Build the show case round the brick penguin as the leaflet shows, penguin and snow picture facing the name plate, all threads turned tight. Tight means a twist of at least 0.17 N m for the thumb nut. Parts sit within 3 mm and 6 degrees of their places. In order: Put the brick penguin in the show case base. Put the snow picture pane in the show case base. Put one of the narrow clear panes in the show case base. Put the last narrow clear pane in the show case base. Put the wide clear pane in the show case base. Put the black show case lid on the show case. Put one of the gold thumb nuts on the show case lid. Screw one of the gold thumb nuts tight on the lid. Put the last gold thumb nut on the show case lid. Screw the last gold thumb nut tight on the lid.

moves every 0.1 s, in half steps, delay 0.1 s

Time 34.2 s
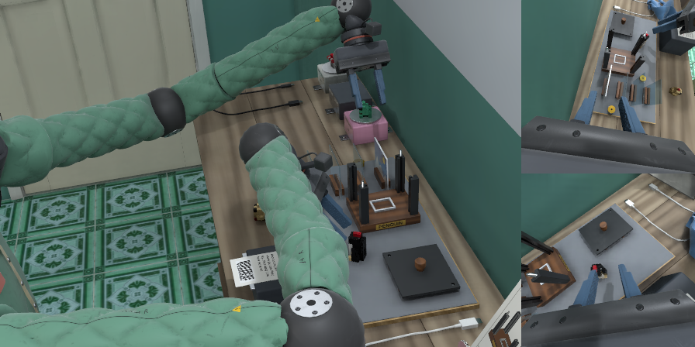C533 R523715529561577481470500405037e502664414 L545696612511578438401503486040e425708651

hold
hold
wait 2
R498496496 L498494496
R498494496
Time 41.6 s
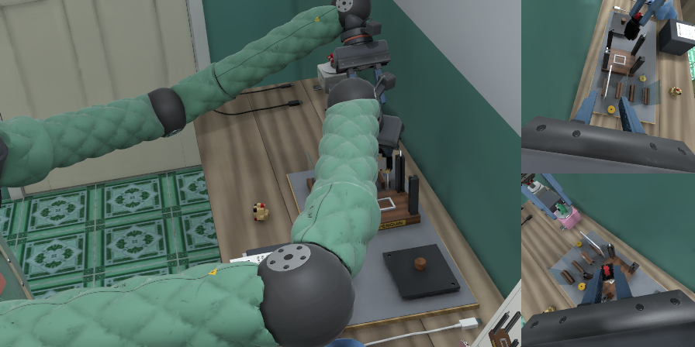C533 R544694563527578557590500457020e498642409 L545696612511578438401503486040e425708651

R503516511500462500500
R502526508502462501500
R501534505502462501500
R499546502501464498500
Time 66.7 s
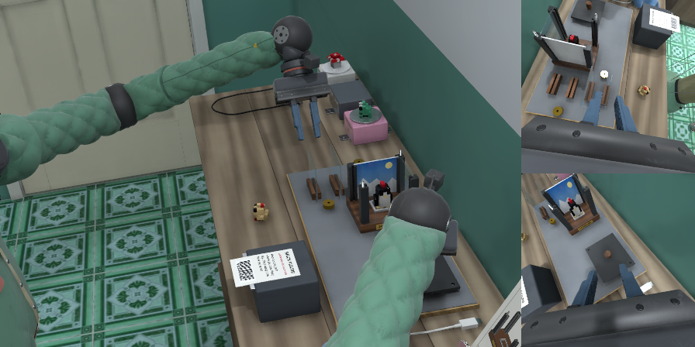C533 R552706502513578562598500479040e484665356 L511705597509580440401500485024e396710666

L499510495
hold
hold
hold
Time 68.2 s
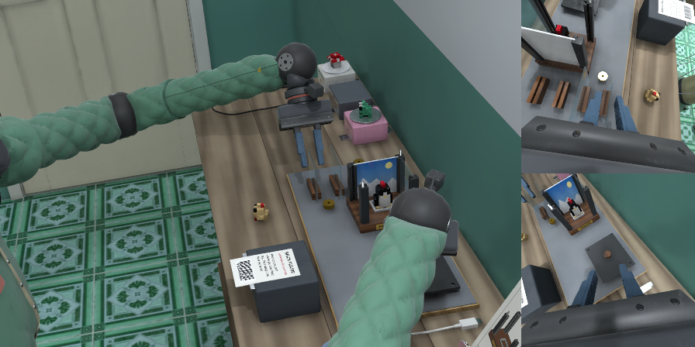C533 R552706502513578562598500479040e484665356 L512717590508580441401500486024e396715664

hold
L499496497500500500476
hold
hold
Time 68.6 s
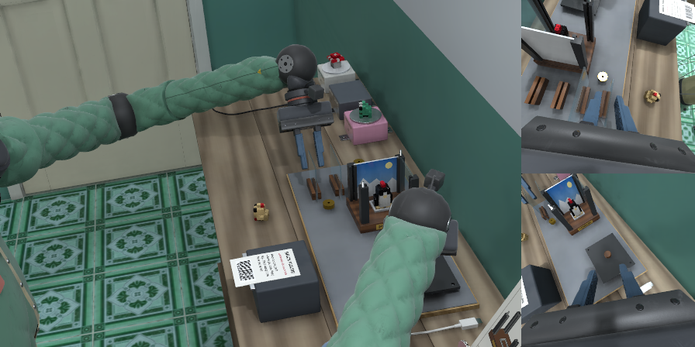C533 R552706502513578562598500479040e484665356 L512717589508580441401500486024e396716664

hold
hold
hold
L498480499
L498460499
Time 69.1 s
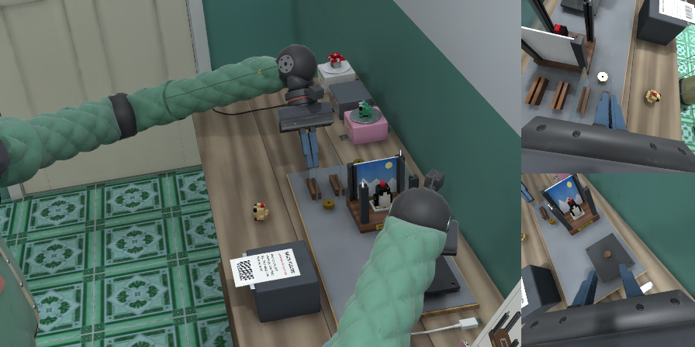C533 R552706502513578562598500479040e484665356 L512717589508580441401499486002e396716664

L498434499
L500418496
L512412479
L528420461500498500500
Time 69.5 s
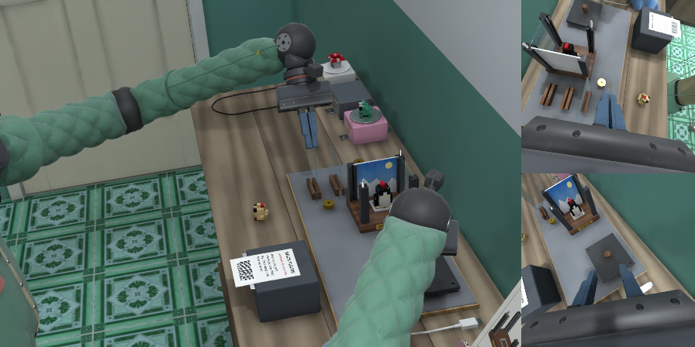C533 R552706502513578562598500479040e484665356 L512703589508580441401500486002e400712664

L543442442
L555458430500498500500
L558468425
L556468424499496497500
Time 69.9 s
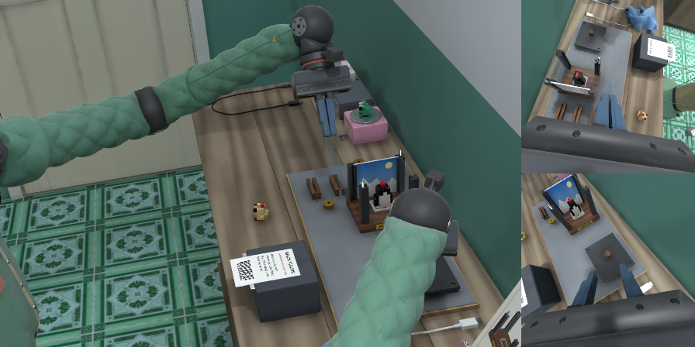C533 R552706502513578562598500479040e484665356 L522691576508580441401499485002e416709656

L547476435
L537482450
L521498468500498500500
L508510486
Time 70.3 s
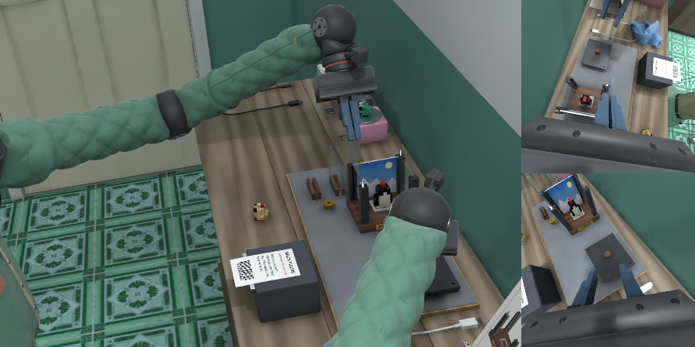C533 R552706502513578562598500479040e484665356 L532688564510580441401500483002e430708647

L499508497
hold
hold
hold
hold
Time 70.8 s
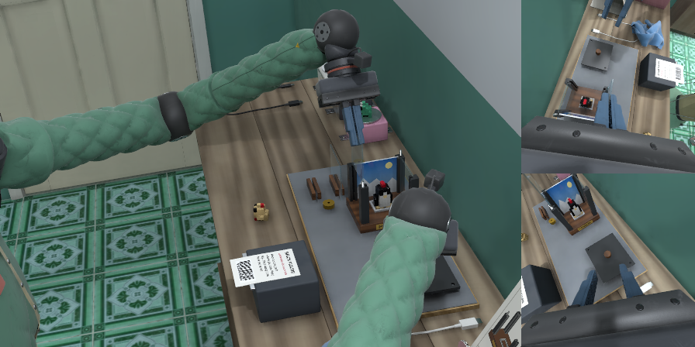C533 R552706502513578562598500479040e484665356 L533689563510580441402500482002e431709646

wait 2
L498500499
L498502499
L498506499
L498508499
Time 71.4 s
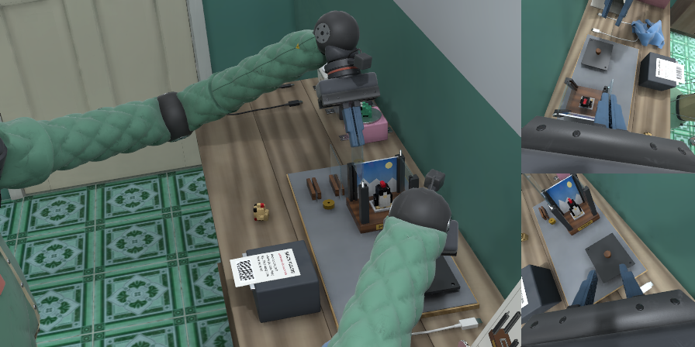C533 R552706502513578562598500479040e484665356 L533690563510580441402500482002e431709646

L497518498
L498528496
L499542497
L498554499e491536492
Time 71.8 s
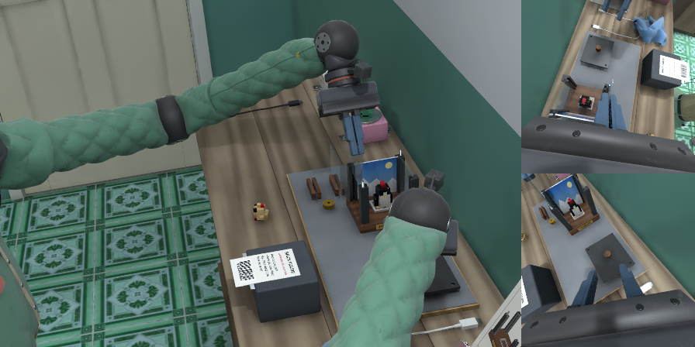C533 R552706502513578562598500479040e484665356 L533696563510580441402500482002e429711647

L498560499
L498554499
L498542499
L498526499
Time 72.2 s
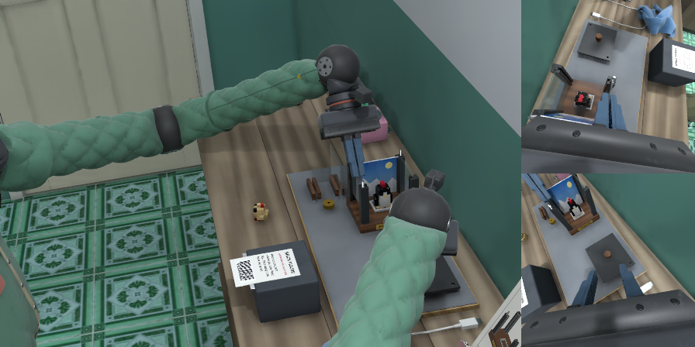C533 R552706502513578562598500479040e484665356 L533709563510580441402499482002e425718647

L498514499
L498506499
hold
hold
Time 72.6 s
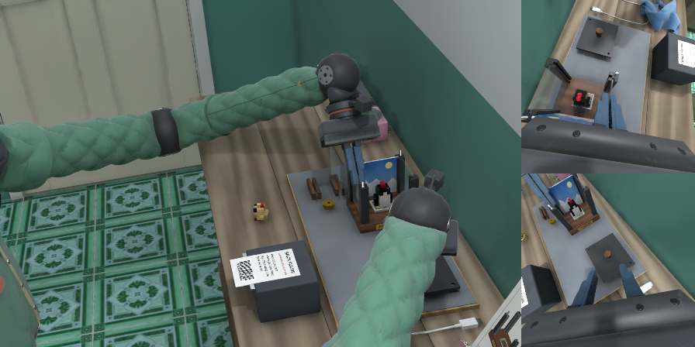C533 R552706502513578562598500479040e484665356 L533712563510580441402500482002e424720647

hold
L499498497500500500522
hold
hold
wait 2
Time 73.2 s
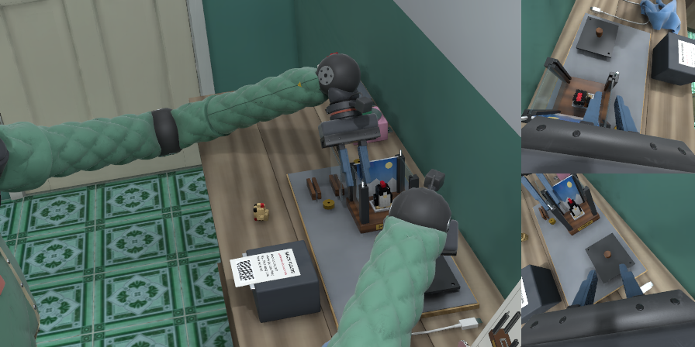C533 R552706502513578562598500479040e484665356 L533712563510580441402499482024e424720647

hold
L497478498
L495462504501500498500
L490452529504500500500
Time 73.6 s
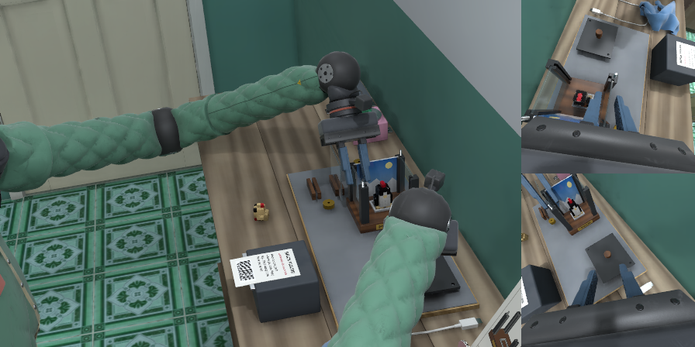C533 R552706502513578562598500479040e484665356 L533711563510580441402499482024e424719647

L482454559506502501500
L474466584511502502500
L469482596512502503500
L470490598512502503500
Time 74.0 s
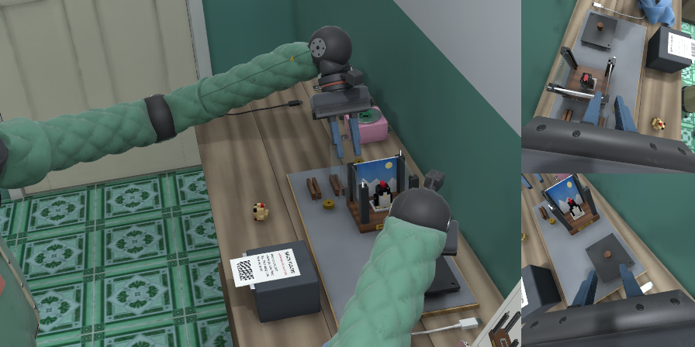C533 R552706502513578562598500479040e484665356 L529703577509584446401500483024e421713652

L471494590511502502500
L476504572509502501500
L482514550509502501500
L490518522506502501500
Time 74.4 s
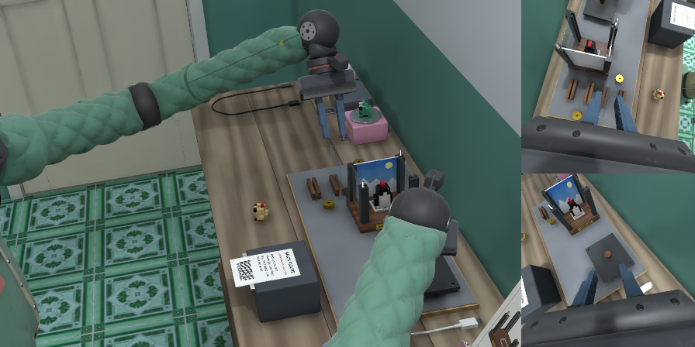C533 R552706502513578562598500479040e484665356 L524703596508587452401500485024e412708659

L496516502
L498510496
hold
hold
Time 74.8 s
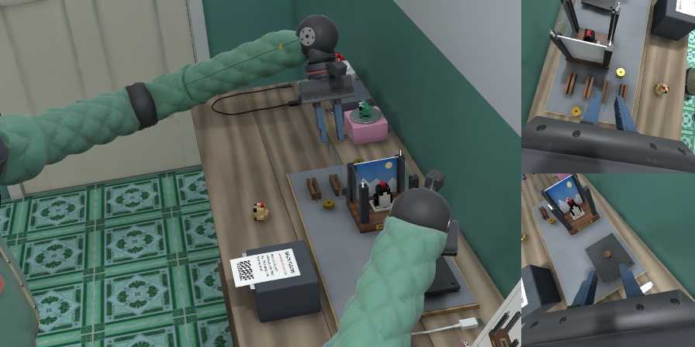C533 R552706502513578562598500479040e484665356 L523707597507588453401500485024e409708660

L499496497
hold
hold
L499496497
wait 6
L499510490
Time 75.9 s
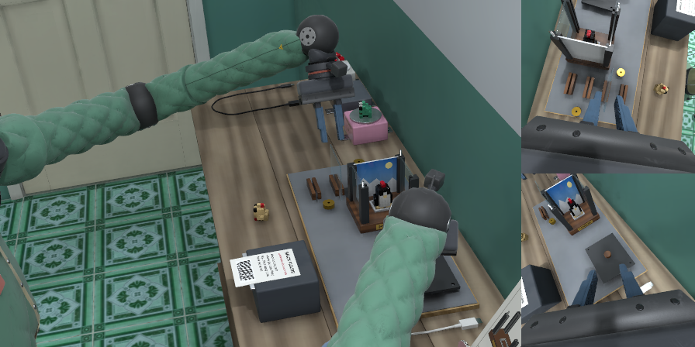C533 R552706502513578562598500479040e484665356 L523707597507588453401500485024e409708660

L501524482
L501534478
L502536476
L502530480
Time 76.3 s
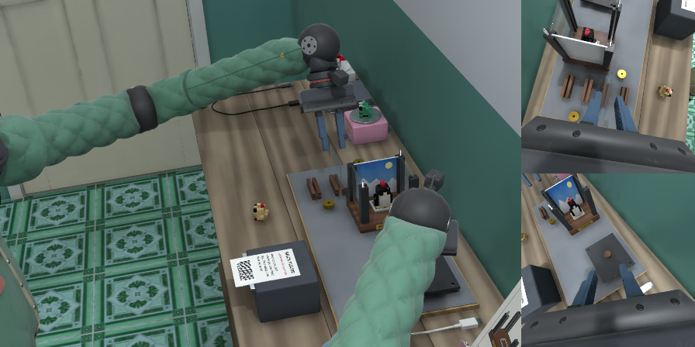C533 R552706502513578562598500479040e484665356 L523712594507588453401500485024e409710660

L501520487
L499508490
hold
hold
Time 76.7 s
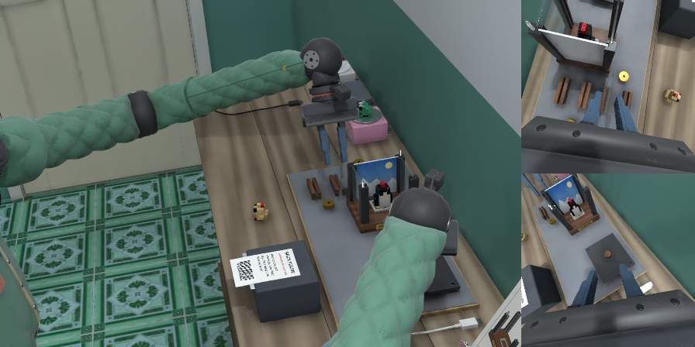C533 R552706502513578562598500479040e484665356 L524717592507588453401500485024e409713659

L498496499500500500476
hold
hold
hold
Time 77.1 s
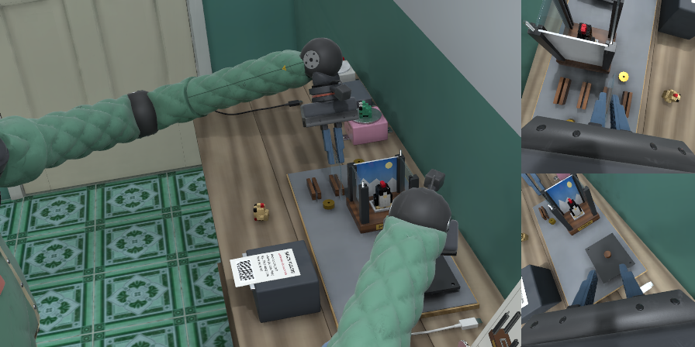C533 R552706502513578562598500479040e484665356 L524717592507588453401500485002e409713659

hold
hold
L499478497
L499456497
L498426499
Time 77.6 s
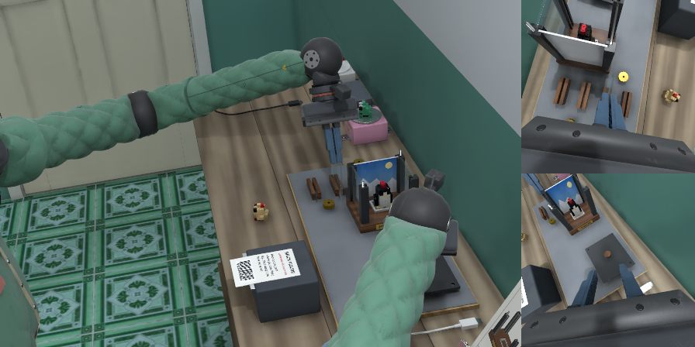C533 R552706502513578562598500479040e484665356 L524716592507588453401500485002e410712659

L499406497
L503392490500492500500
L508398482500484500500
L514422476500474500500
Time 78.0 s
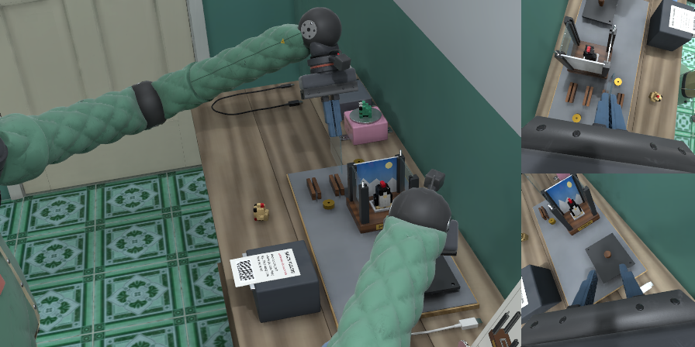C533 R552706502513578562598500479040e484665356 L524698591508588453401500483002e415705658

L518446469500466500500
L519466467500462500500
L520480470500462500500
L520488470500464500500
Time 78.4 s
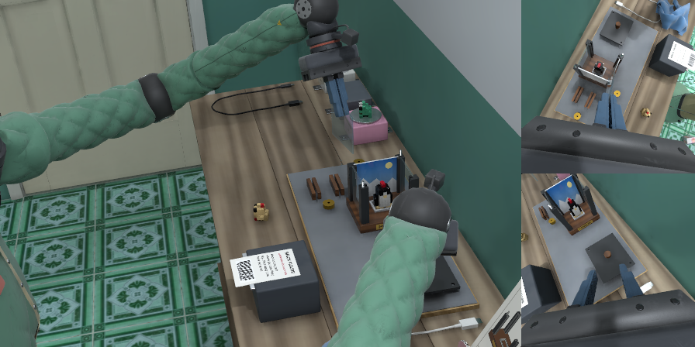C533 R552706502513578562598500479040e484665356 L528685585518588457408499460002e421701656

L519490467501462498500
L518494469501462498500
L517496471498464499500
L516498472500464500500e527514478
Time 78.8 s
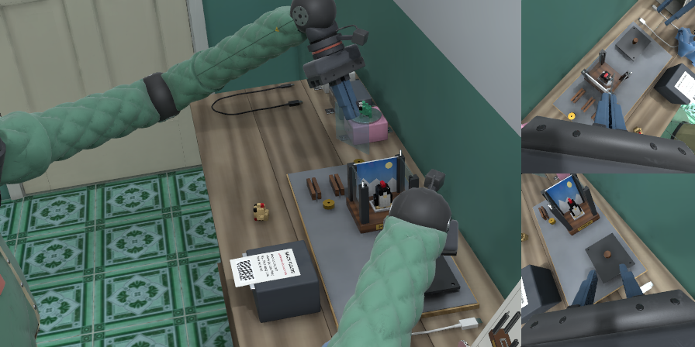C533 R552706502513578562598500479040e484665356 L533684579530588464423500436002e424700654

L518500473500462500500e529508478
L517500471500462500500e529506478
L516498472501464498500
L515498474501464498500
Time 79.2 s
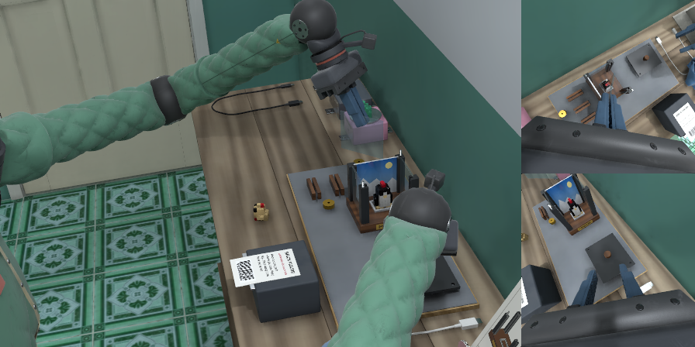C533 R552706502513578562598500479040e484665356 L537685573539588473444499417002e429701651

L516498472500462500500
L517500471500462500500
L516500472501464498500
L514500471501464498500
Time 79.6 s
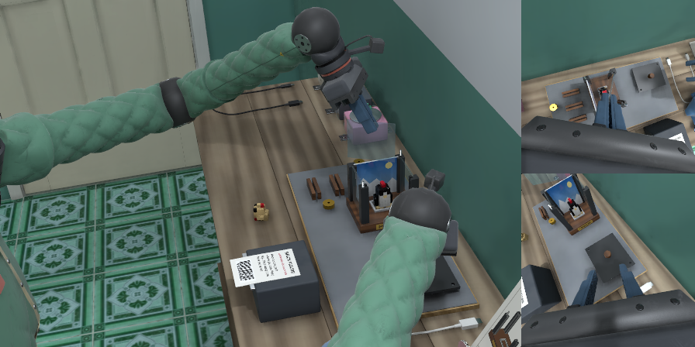C533 R552706502513578562598500479040e484665356 L541685567545588485470499405002e435700646

L514498471500462500500
L515500470500462500500
L516502472500464500500
L512502475500468500500e536484470
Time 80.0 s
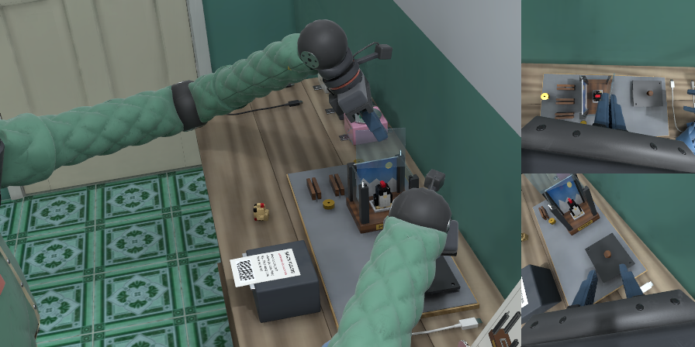C533 R552706502513578562598500479040e484665356 L545686561547588498498499400002e442700640

L510502478500474500500e526470483
L504508489501484498500e511484493
L500514496
L498510499
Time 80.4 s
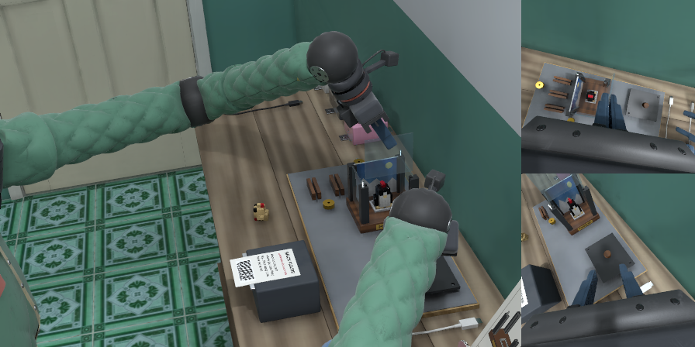C533 R552706502513578562598500479040e484665356 L548687557547588508517500401002e447695636

hold
hold
hold
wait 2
L496498502
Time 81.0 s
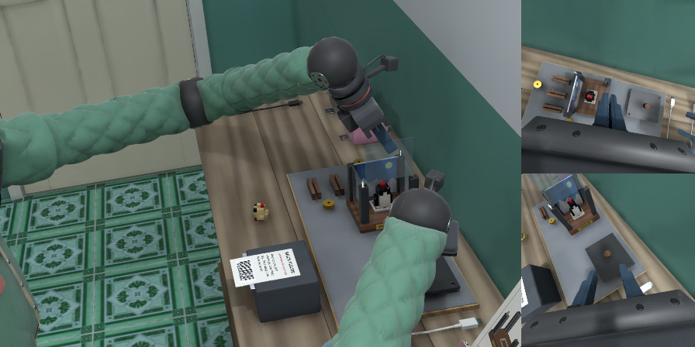C533 R552706502513578562598500479040e484665356 L548689557547588508517500401002e446696636

hold
hold
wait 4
L498498499
L498502499502498501500
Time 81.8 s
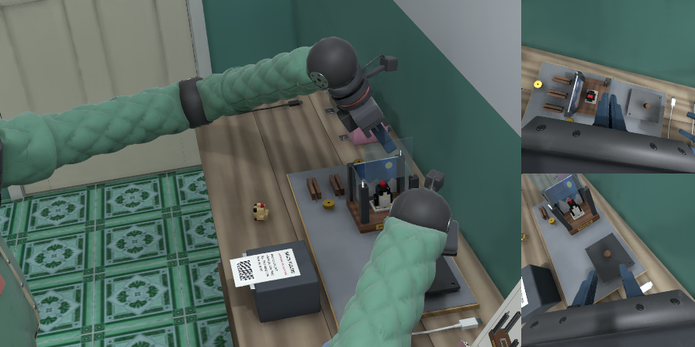C533 R552706502513578562598500479040e484665356 L547689557547588508517500401002e446696637

L496506500
L496508500500500500500
L498518499
L498528499
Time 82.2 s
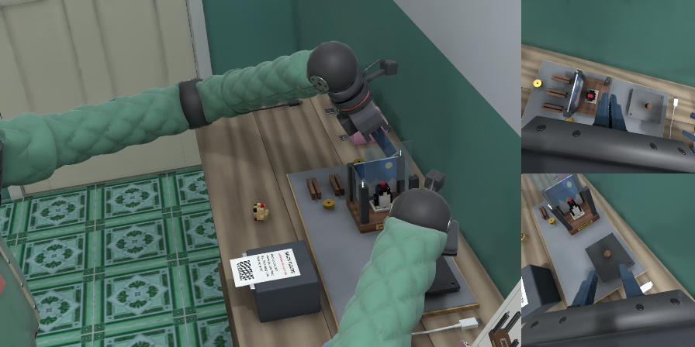C533 R552706502513578562598500479040e484665356 L547692557547588509518500402002e446697637

L498542499
L498554499
L498558499
L497554501
